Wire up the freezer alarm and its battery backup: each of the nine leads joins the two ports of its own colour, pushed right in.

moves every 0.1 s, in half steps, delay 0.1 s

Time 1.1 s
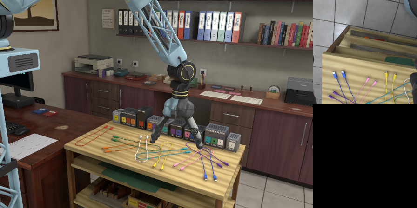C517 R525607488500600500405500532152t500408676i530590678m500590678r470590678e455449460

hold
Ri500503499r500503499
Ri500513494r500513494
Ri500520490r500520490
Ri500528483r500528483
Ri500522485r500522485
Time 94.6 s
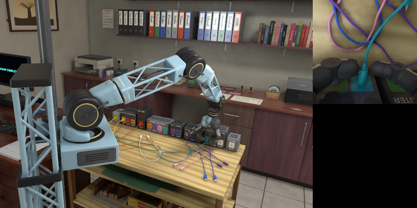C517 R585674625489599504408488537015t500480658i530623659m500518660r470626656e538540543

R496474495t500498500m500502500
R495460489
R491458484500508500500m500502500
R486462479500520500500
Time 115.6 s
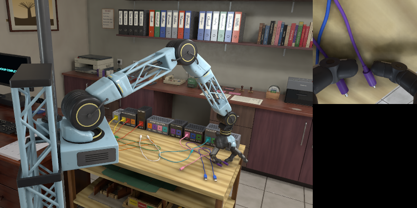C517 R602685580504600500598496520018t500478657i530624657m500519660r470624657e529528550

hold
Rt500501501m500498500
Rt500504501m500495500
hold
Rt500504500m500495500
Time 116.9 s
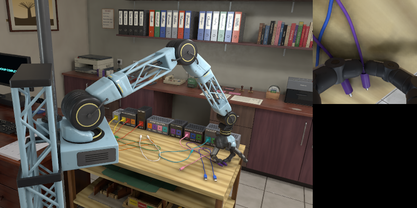C517 R602685580504600501598496520001t500485658i530624657m500509661r470624657e529528550

Rt500505498i500493506m500491495r500493506
R502496499t500504498i500492506m500493496r500492506
R502488499t500503499i500492506m500495497r500492506
R500478500i500493505r500492506
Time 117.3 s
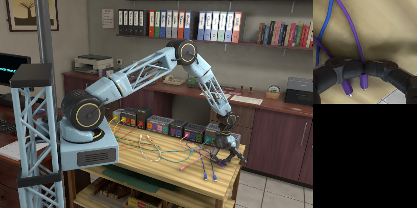C517 R602685580504600501598496520000t500485657i530617663m500508660r470616664e529528550

R498468499i500495504r500492505
R500460500i500495504r500496503
R500458500
R500470500
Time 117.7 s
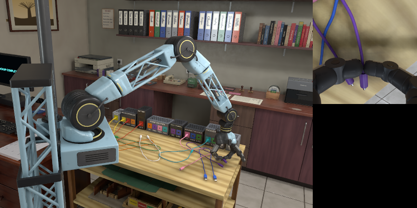C517 R602678580504600501598496520000t500485658i530610668m500508660r470608669e527522549

hold
Ri500499500r500501499
hold
hold
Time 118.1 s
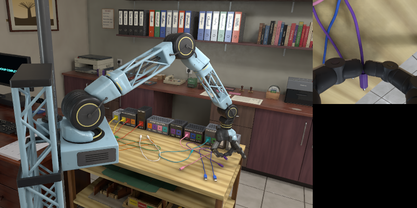C517 R602676580504600501598496520000t500485658i530607669m500508660r470609669e526521549

Rr500499500
R496490501500496500500
R489474507500488500500
R481456514501478498500
R472448520501470498500
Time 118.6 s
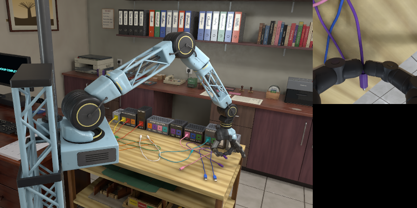C517 R601672581504600501596496526000t500485658i530608669m500508660r470608669e524517547

R458444528501462498500
R442448539501452498500
R428456549501446498500
R418470556501444498500
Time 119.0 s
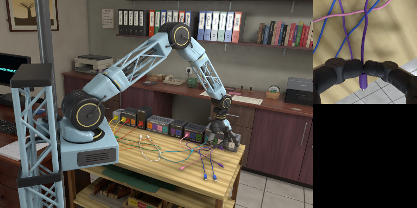C517 R591661588506600504584493553000t500485658i530608669m500508660r470608669e518506545

R414484559503444497500
R411494560503442497500
R413498559504442499500
R413498561504442499500
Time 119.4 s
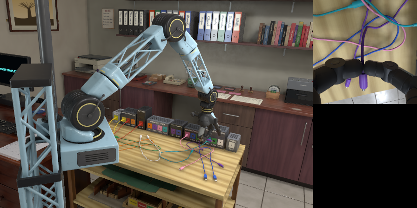C517 R573658600506599509555489583000t500485658i530608669m500508660r470608669e512500544

R413500559504442499500
R411500560504442499500
R411500560504444501500
R413500559504444501500
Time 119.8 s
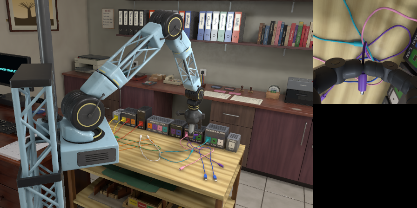C517 R555658613503599513516487598000t500486657i530608669m500507659r470608669e510499545

R414500559504444501500t500503498i500498502m500495497r500497502
R413500559505442503500t500504498i500495503m500494497r500495503
R413500561505442503500i500493504m500493497r500493504
R413502559505442503500i500493504r500492504
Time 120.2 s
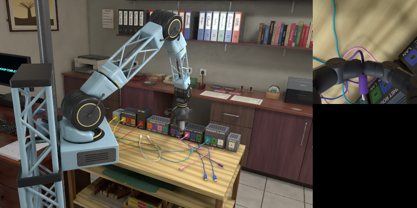C517 R536658625496599516476484596000t500486657i530605671m500506659r470605671e511500547

R413500561505442503500t500505498i500493504m500493496r500493504
R413500561505442505500i500494503m500493496r500495503
R415504561504444505500r500496502
R417510562504444505500
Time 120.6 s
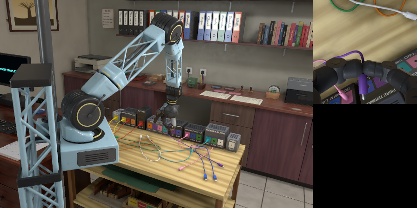C517 R520658637489598516443481580000t500486658i530598675m500506660r470598675e512504549

R426516562503448503500
R439522556503454503500
R448530552503462503500
R457538547503472503500
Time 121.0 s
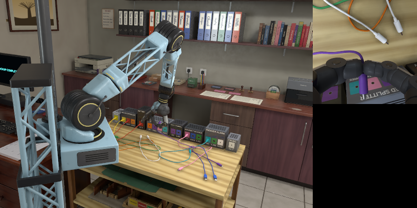C517 R504662650480597511416477550000t500486658i530596676m500506660r470595676e515516559

R468542542502482501500
R477542537502490501500
R485538529
R491532521
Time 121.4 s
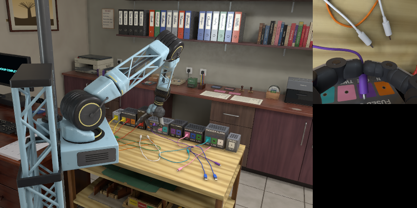C517 R497670659478597510411476539000t500486658i530596676m500506660r470595676e515526567

R497520513
R499508504
hold
hold
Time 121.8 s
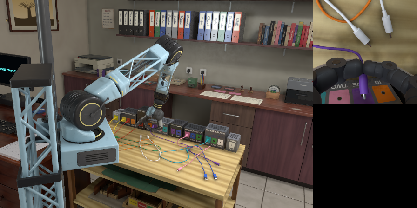C517 R497674661478597510411476539000t500486658i530596676m500506660r470595676e515529568

Ri500499501m500492495
R501502502497498505500
R501504504493494512500
R504508507487488522500
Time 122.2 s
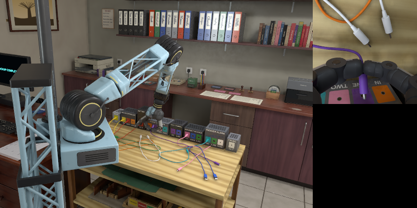C517 R496674661476597509411474539000t500486658i530595676m500506660r470595676e517532568

R505510509485486529500
R504512507487486528500
R502512508489488522500
R502508508494492514500
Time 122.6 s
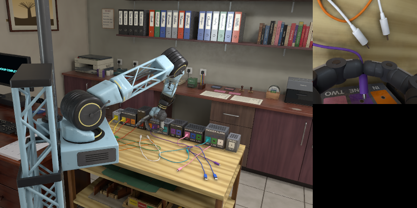C517 R497676663458591497414462533000t500486658i530595677m500506660r470595676e523549570

R503506510
R504504507
R504502507
R502502506
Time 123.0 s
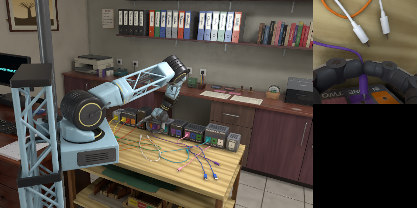C517 R498677664455589494415459532000t500486658i530595677m500506660r470595676e523553572

hold
hold
hold
R502500499
R502500501
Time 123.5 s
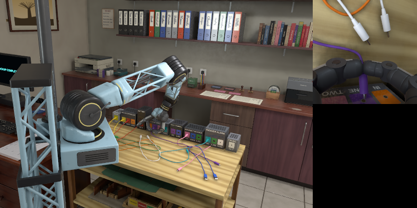C517 R498678665455589494415459532000t500486658i530595677m500506660r470595676e523553572

hold
R501500502
R501502504
R501502504
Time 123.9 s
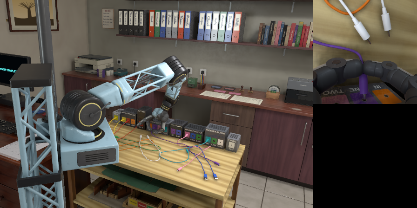C517 R498678665455589494415459532000t500486658i530595677m500506660r470595676e523554572

R502502506
R504500505
R503498503501502498500
R501494502
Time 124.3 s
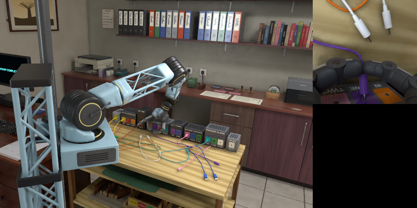C517 R499678666455589494415459532000t500486658i530595677m500506660r470595676e522554573

R501494502501502498500
hold
R501498502
hold
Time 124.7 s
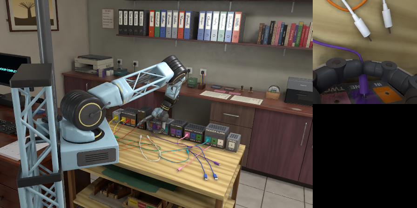C517 R499678666456590495415460533000t500486658i530595677m500506660r470595676e522553572

R501496502501500498500
R499494502504502493500
R499490502507506488500
R499486502508506485500
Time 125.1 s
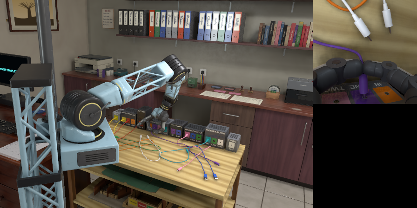C517 R498678666458591496414461533000t500486658i530595677m500506660r470595676e522551572

R499484502510506485500
R497484505510506485500
R500484506508506485500
R500490506506504490500
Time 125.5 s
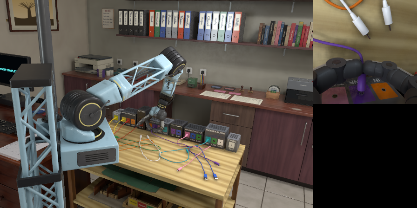C517 R498675667469595505412469535000t500486658i530595677m500506660r470595676e519539571

hold
hold
hold
R504494505503502495500t500507496i500502499m500489494r500502499
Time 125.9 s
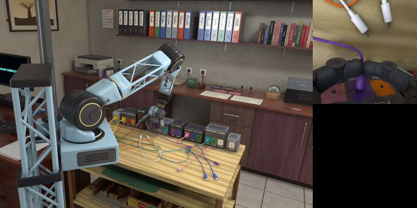C517 R498675667471596506411471536000t500486658i530595677m500506660r470595676e518538571

R504492507504502493500t500512493i500505497m500481488r500505498
R505490511505502495500t500518488i500504498m500474480r500504498
R506494513i500500499m500473479r500501500
R506498513t500519487i500498501r500498501
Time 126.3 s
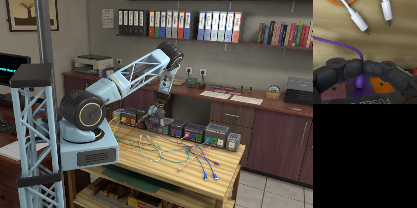C517 R498674668474596508411473536000t500486659i530599675m500506661r470599675e516536571

R506496513i500497501r500497501
R509496516
R509496518
R510496520
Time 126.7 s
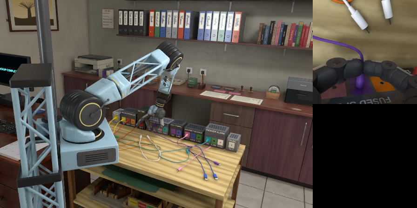C517 R498674668474596508411473536000t500486659i530595676m500506661r470596676e516536572

hold
Ri500499500r500499501
hold
R509496518r500499500
R506496513t500513491i500508496m500481485r500507496
R502498506t500503496i500516491m500498494r500519490
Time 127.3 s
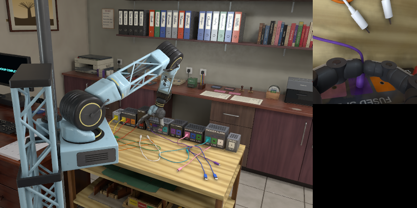C517 R498674668474596508411473537000t500486659i530595675m500506661r470596676e516536571

R501498502t500495500i500522487m500510499r500522487
R499496498t500493500i500519488m500512500r500516489
R497494497t500493500i500512492m500512501r500508493
Rt500496500i500508494m500505501r500508494
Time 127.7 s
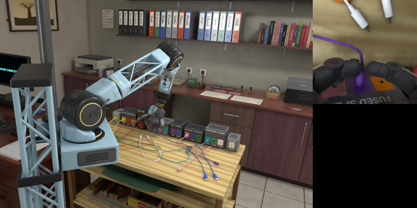C517 R498674668475596509411473536010t500482658i530617663m500515660r470614666e516535571

R499498498t500499499i500506495
hold
Rt500501500r500505496
Rr500505496
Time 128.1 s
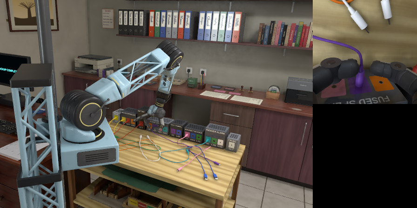C517 R498673668475596509411473536015t500480657i530624657m500518660r470620661e516535571

R500498500r500505496
R498490499
R497480497t500498500m500502500
R498468492t500497500
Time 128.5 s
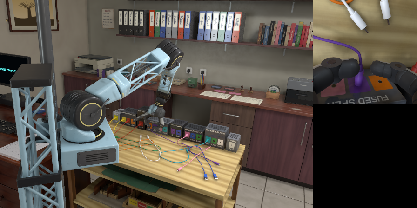C517 R498672667475596509411473536015t500480658i530624657m500518660r470624658e516533570

R502460485500504500500m500502500
R513456472499510498500
R528454459499518498500
R545464446498528499500
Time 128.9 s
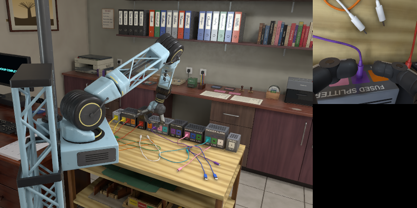C517 R499664663476597510412474540019t500478658i530624657m500520660r470624657e516527567

R557476437498536499500
R568486430497544497500
R573492426497546497500
R576496423497548497500
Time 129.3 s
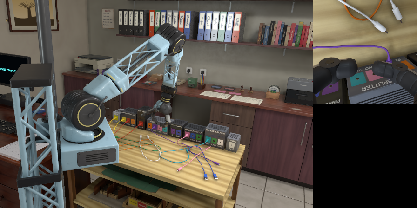C517 R514659649482597515429477566019t500477658i530624657m500520660r470624657e516513554

R581500424497548497500
R579498425497548497500
R579500425495548497500
R579500425495548497500
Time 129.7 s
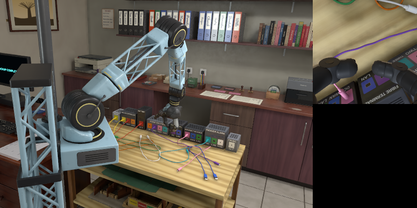C517 R530659633490598518456479587019t500477658i530624657m500520660r470624657e516505546

R579500426496548499500
R579498426496548499500
R579498425496548499500
R577500425495546497500
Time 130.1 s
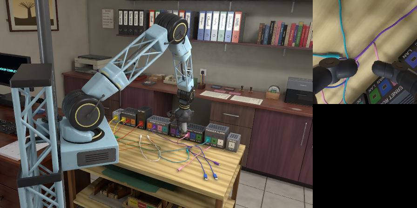C517 R547659617497598518489482598019t500477658i530624657m500520660r470624657e516501540

R579498426495546497500
R579500426496548499500
R579500426494548502500
R579500426494548502500
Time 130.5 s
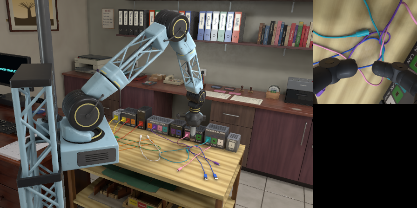C517 R563659602502599515522485596019t500477658i530624657m500520660r470624657e517499537

R579500426496548499500
R577506427496548499500
R576510429496546501500
R569518435496542501500
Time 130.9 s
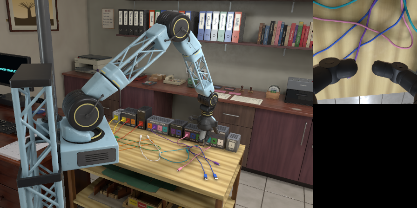C517 R578660589506599511551488585019t500477658i530624657m500520660r470624657e518500535

R559526444496538501500
R546532456496532501500
R535536468498526501500
R525534477498518501500
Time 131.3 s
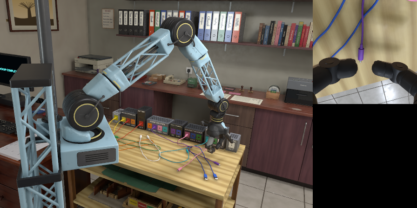C517 R589666578506600507571491570019t500477658i530624657m500520660r470624657e523505535

R516528483498512501500
R507516494
hold
hold
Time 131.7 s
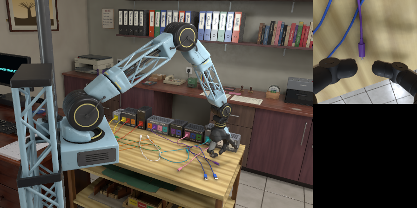C517 R592671575506600506576492564019t500477658i530624657m500520660r470624657e526510536

hold
R495514505498502501500t500503500m500498500e497508519
R489530513t500502500m500498499e500520529
R482544519497502503500t500504498i500497503m500494497r500497502
